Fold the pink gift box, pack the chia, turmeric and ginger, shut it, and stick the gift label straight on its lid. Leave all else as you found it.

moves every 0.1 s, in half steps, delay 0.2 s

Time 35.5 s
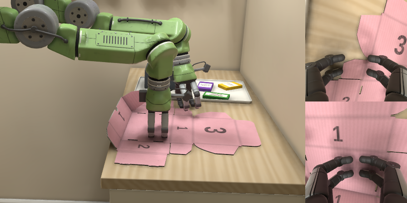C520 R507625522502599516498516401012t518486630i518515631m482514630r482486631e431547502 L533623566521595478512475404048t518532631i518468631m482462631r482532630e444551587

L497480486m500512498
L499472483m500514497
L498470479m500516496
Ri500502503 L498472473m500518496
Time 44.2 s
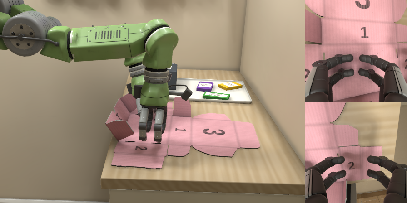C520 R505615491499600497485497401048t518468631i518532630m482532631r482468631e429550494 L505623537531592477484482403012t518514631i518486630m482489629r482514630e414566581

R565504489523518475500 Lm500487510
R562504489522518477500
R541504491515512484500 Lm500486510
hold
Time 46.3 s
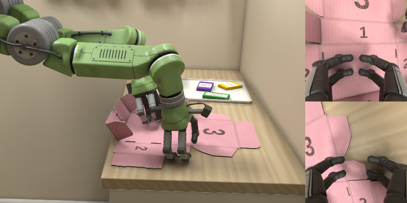C520 R524623492525595518470525408048t518468631i518532630m482532630r482468631e433554489 L504623537531592477484481403012t518514631i518486630m482487630r482514630e414566581

R500504508m500494501 Lm500483510
R499500507m500493500
R499494507m500491500
R500486508m500490499
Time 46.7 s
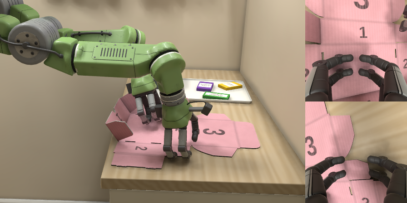C520 R525623493525595517471525408048t518468631i518532630m482538631r482468631e433554490 L504623537531592477484482403012t518514631i518486630m482486630r482514630e414566581

R502476510m500488498
R502472515m500487497
R502472521m500486497
R502474527m500485496
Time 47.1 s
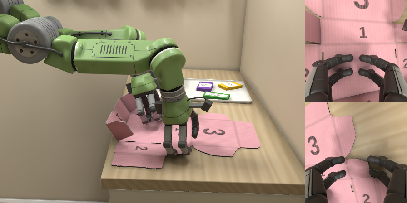C520 R524620494525595517471525408048t518469631i518532630m482538632r482468631e433553490 L504623537531592477484482403012t518514631i518486630m482486630r482514630e414566581

R501480525m500483496 Lm500484510
R501492520m500483496
Rm500484496 Lm500485510
Rm500487498
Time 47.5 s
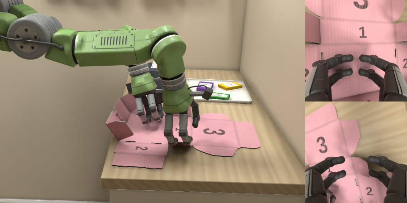C520 R525613496525595517471524407048t518469631i518532630m482536631r482468631e433551491 L504623537531592477484482403012t518514631i518486630m482485631r482514630e414566581

hold
Rm500495503 Lm500485510
Rm500500505 Lm500485510
R501512501503500500500m500503507
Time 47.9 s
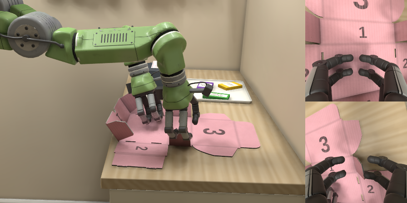C520 R525612497525595517471524407048t518468631i518532630m482523624r482468631e433550491 L504623537531592477484482403012t518514631i518486630m482485631r482514630e414566581

R499510486503498500500m500506509 Lm500485510
R498514473501494499500m500508509
R496536472500484497500m500508506 Lm500485510
R493550478498476496500m500506502
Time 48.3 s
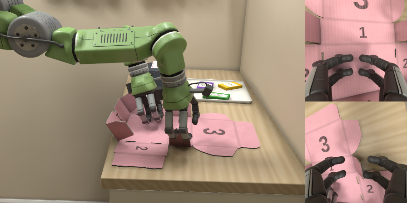C520 R524612496525595518472525407048t518468631i518532630m482524628r482468631e433550490 L504623537531592477484481403012t518514631i518486630m482486631r482514630e414566581

R491546489498470496500m500503498
R493532502500470494500
R499516521500480497500 Lm500483510
R501502534m500500499
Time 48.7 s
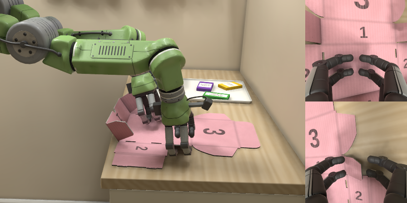C520 R523620492523595522487525404048t518468631i518532630m482532633r482468631e433553488 L505623537531592477484481403012t518514631i518486630m482487630r482514630e414566581

R504480539
R504466539500500500500 Lm500483510
R505458545
R505462551
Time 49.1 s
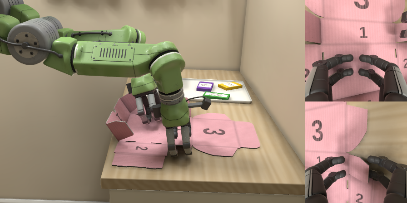C520 R523621497522595523496525403048t518469631i518532630m482532631r482468631e433554490 L505623537531592477484481403012t518514631i518486630m482487630r482514630e414566581

R507474561
R508492565i500499500m500499499 Lm500483510
R508510565
R506508546
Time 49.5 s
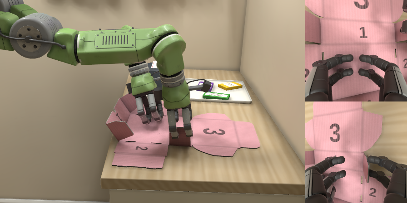C520 R524613507523595523496525403048t518469631i518533630m482533631r482468631e433551494 L504623537531592477484482403012t518514631i518486630m482486631r482514630e414566581

R498470496
R494436454501500501500t500503500i500496500r500504500 Lm500482510
R485440437499500510500t500508500i500491500r500510500
R479464443495500520500t500510500i500489500r500511500
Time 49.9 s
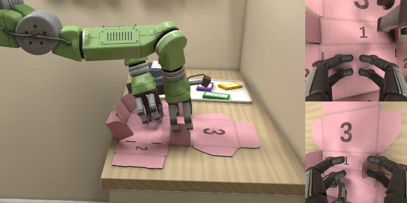C520 R524612516523595523496525403047t518469631i518532630m482533630r482468631e434550497 L505623537531592477484481403012t518514631i518486630m482487630r482514630e414566581

R474490451491500530500t500505500i500495500r500505500
R470508462490500537500t500502500i500496500r500504500
R468516464490500540500
R473516470491500536500t500501500i500498500
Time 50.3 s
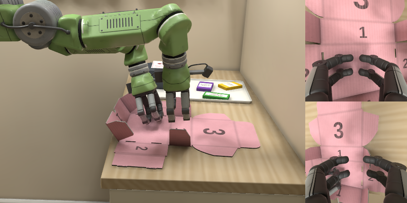C520 R520603504511597521493522403029t518478631i518522630m482532630r482478631e436542493 L504623537531592477484481403012t518514631i518486630m482486631r482514630e414566581

R484510482494500521500t500502500
Rt500501498i500495498m500495499r500505498
Rt500498500i500499500m500499500r500501500
Rt500501500m500495500
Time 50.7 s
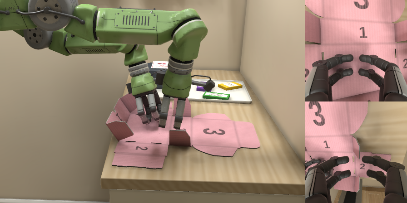C520 R514606498488598515489514402026t518478631i518520630m482532630r482480631e445534492 L505623537531592477484482403012t518514631i518486630m482486630r482514630e414566581

Ri500502501m500491501r500498501
Rt500504498i500494497m500493498r500506497
R503502500t500499500i500501500m500500501r500499500
R506502500t500500501i500502501m500497501
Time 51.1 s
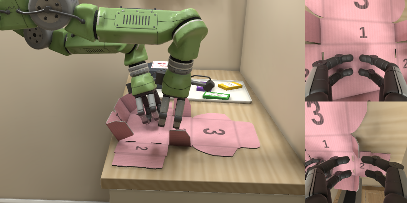C520 R514606498488598515489513402024t518479631i518519630m482526630r482481631e445534492 L504623537531592477484481403012t518514631i518486630m482486630r482514630e414566581

Rm500497501
hold
R500502500
hold
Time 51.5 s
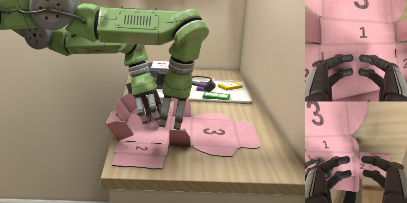C520 R514606498488598515489514402023t518480631i518519630m482522631r482481630e446534492 L505623537531592477484481403012t518514631i518486630m482486630r482514630e414566581

R500512500500500503500
R501528501502500507500e517514499 Le494508503
R503544503502500510500
R506550503500500508500
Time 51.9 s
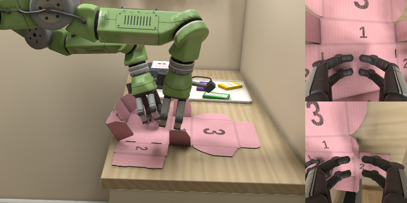C520 R514607498488598515489514402024t518480631i518520631m482521631r482480630e446534492 L504623537531592477484481403012t518514631i518486630m482486630r482514630e414566581

R504538501500500506500
R501520501500500503500
hold
hold
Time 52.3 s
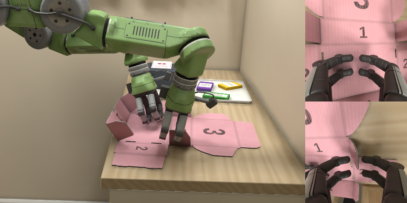C520 R514616498481597516488514402024t518480631i518520631m482520631r482480630e452536492 L505623537531592477484481403012t518514631i518486630m482486630r482514630e414565581

R500500500t500506500i500495500m500495500r500505500
hold
Ri500495500m500495500r500505500
Rt500503500i500495500m500495500r500505500
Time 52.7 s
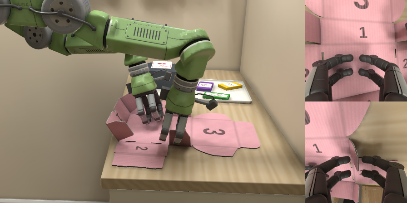C520 R514616498481597516488514402021t518482631i518519631m482519631r482481630e452536492 L505623537531592477484481403012t518514631i518486630m482486630r482514630e414565581

Ri500495500m500495500r500505500
Rt500503500i500495500m500495500r500505500
Rt500503500i500495500m500495500r500505500
Rt500504499i500495500m500495500r500505500
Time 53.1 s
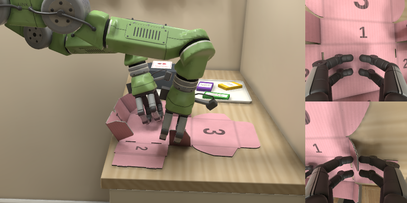C520 R514616498481597516488514402009t518487631i518513631m482513631r482487631e452536492 L505623537531592477484481403012t518514631i518486630m482486630r482514630e414565581

Rt500504499i500495500m500495500r500505500
Rt500500499i500499499m500499499r500501499
Rt500506495i500489492m500490493r500509493
Rt500513490i500480485m500482486r500518486
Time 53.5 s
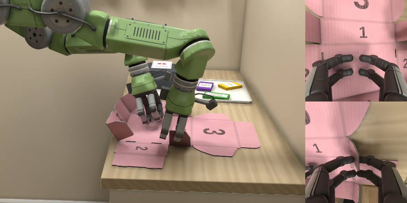C520 R514616498481597516488514402002t518490631i518508631m482507631r482493631e452536492 L505623537531592477484481403012t518514631i518486630m482486630r482514630e414565581

Rt500518487i500475480m500477481r500523481
Rr500522483
Rt500519486m500477482r500523482
hold
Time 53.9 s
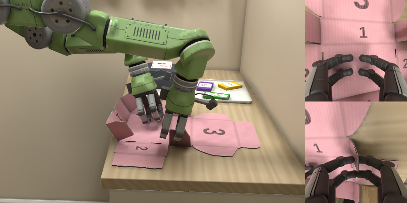C520 R514616499481597516489514402000t518490630i518506630m482505629r482495628e452536492 L505623537531592477484481403012t518514631i518486630m482486630r482514630e414565581

hold
R496502502495500490500e462546506
R490498507493500478500
R483498512493502469500
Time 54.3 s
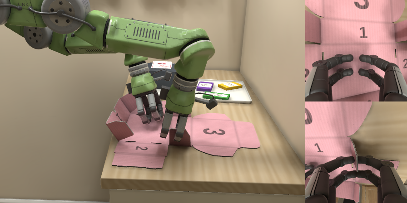C520 R514616499481597516489514402000t518490630i518505629m482506629r482495628e452536492 L505623537531592477484481403012t518514631i518486630m482486630r482514630e414565581

R481496512493502466500
R479498514494502465500
R479500514493500463500 Lm500481510
R482502513493500463500
